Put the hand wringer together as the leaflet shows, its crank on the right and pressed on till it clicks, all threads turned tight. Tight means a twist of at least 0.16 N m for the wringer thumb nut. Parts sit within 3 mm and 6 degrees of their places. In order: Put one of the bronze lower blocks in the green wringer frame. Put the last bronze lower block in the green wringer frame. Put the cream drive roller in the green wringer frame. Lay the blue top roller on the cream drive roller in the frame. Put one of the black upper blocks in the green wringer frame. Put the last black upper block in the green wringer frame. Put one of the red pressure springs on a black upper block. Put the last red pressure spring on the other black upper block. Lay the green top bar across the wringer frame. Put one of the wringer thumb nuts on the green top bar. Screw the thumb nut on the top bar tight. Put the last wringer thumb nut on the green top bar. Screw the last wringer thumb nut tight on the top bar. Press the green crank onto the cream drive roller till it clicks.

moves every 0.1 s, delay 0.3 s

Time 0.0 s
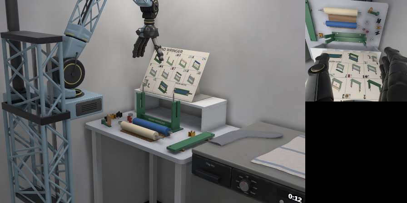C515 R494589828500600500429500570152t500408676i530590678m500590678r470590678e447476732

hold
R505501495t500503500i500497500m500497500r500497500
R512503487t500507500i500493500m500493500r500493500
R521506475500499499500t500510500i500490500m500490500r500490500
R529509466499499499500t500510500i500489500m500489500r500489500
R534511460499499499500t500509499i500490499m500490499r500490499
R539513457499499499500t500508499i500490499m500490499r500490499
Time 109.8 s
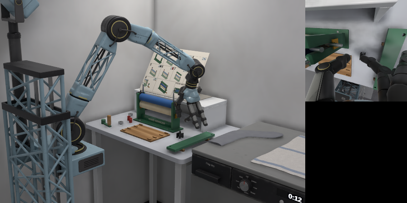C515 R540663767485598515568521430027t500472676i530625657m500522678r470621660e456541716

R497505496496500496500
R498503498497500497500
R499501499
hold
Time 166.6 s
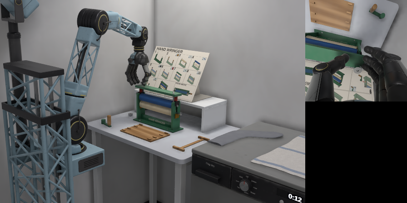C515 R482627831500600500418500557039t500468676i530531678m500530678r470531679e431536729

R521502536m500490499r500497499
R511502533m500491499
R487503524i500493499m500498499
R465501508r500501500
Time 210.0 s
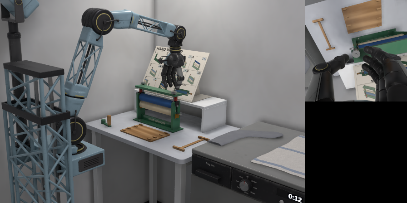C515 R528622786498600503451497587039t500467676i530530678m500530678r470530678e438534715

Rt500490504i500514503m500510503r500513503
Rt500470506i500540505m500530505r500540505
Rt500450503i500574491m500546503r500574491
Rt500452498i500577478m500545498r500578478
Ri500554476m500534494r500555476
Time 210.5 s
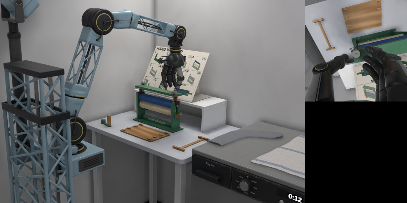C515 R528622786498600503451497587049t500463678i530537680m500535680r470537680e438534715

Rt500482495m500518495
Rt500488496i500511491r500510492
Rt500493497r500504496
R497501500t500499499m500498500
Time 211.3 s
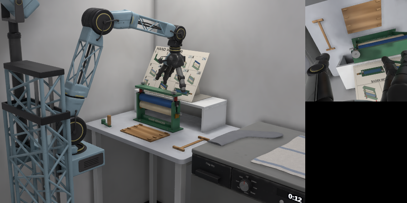C515 R527622786498600503452496587152t500409676i530624657m500588678r470621660e438534715

R443509510502517502500t500509500m500489500
R440510510502519502500t500507499m500489499
R440509510502519503500t500506499m500489500
R439509510501518503500t500506499m500489500
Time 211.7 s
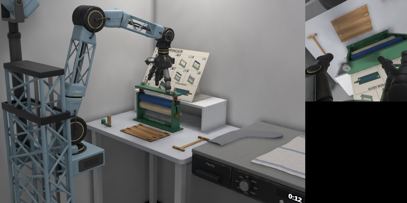C515 R509625789497600505470495595132t500420677i530624657m500576678r470620661e429531712

R439509510501518503500t500507499m500489500
R439510510501518504500t500508500m500488500
R440510510502518504500t500509500m500488500
R440510510502519504500t500509500m500488500
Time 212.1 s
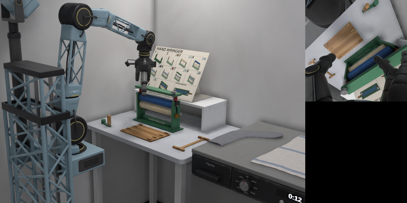C515 R483629794497600508497492600111t500428676i530624657m500562678r470620661e416528705

R439510510501519504500t500509500m500489500
R441512511501519504500t500509500m500489500
R443518513501519505500t500510500m500488500
R448525516502521505500t500510500m500488500
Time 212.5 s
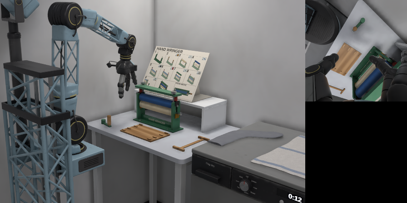C515 R457634798495599511526491596088t500437676i530624657m500548678r470620661e406527698

R459536519501522506500t500510500m500495500
R470545521501522506500t500510500m500495500
R485551522501520505500t500511500m500496500
R494550520501517504500t500512500
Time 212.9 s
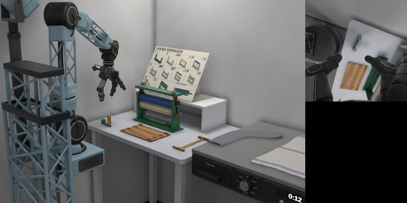C515 R434643805493599514554492584065t500447676i530624657m500535678r470620661e402527696

R500543518502513504500t500512500
R501535514502511503500t500502499m500496499
R501524509501508502500t500508498i500497503m500486496r500502498
R501516507501505501500t500502500i500501500m500501500r500505496
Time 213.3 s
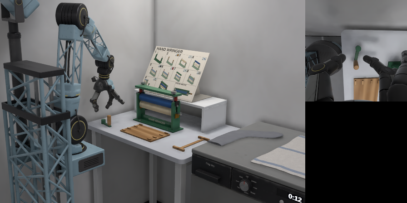C515 R428663813491598516575496566049t500459676i530624657m500531678r470620661e411528709

R501509504t500504500i500501500m500504501
R501505502501501500500t500501500i500501499m500503501
Rt500502501m500503501r500504496
Ri500500499
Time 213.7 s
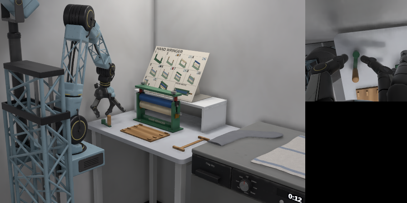C515 R428673817490598518582498558037t500465675i530624657m500525677r470620661e417530718

Ri500504496
Rt500501500i500505496r500504496
Rm500501500r500503497
hold
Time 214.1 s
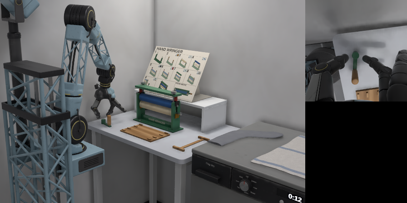C515 R428674818490598519582497557040t500466676i530621661m500529678r470622660e418531719

R500502500i500501499
R499510500
R499517500r500503497
R499517500
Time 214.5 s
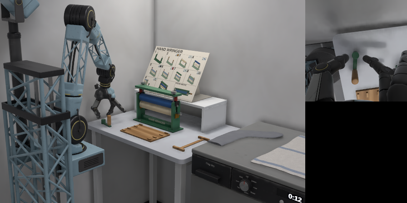C515 R428674818490598519582497557040t500467676i530625657m500530678r470621660e418531719

R500512500500499500500t500502500m500498500r500504496
R500508500t500505500m500495500
R500505500500500500500m500495500
R500502500t500505500m500495500
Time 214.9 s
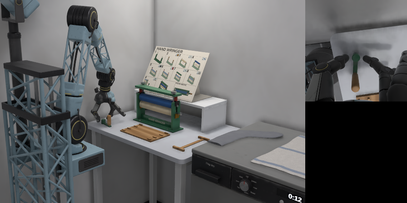C515 R428680818490598519582497557040t500467676i530625656m500530678r470620661e420532723

Rt500505500m500495500
Rt500505500m500495500
Rt500505500m500495500
Rt500505500m500495500
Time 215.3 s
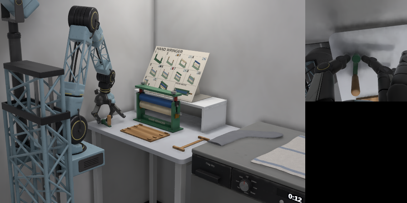C515 R428682818490598518582497558030t500472676i530625656m500525678r470620661e421532725

Rt500506498i500498502m500490497r500504496
Rt500517493i500495504m500473488r500501499
Rt500527487i500493506m500459477r500498502
Rt500529485i500493506m500456474r500495504
Rt500530486i500492506m500456475r500494505
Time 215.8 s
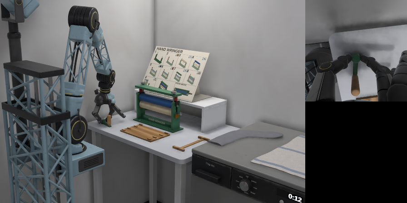C515 R428682818490598518582497558022t500476676i530625657m500521679r470619662e421532725

Rt500529486i500492506r500493505
Rt500526489i500492506m500459478r500494504
R500498499500499500500t500521492i500492505m500466484r500493505
R501494498500498500500t500515495i500492505m500473489r500495503
